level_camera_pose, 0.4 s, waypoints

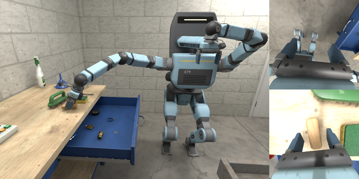R -400 422 852, -46 89 -5, -10 0 100, 70. L 410 154 852, 0 100 0, -100 0 7, 94. Camera 616, 0 35 93, 100 0 0
R400605463454589495490500600070 L603538463500600500400500507094

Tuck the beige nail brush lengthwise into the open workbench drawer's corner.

R398610463453588496491500600070
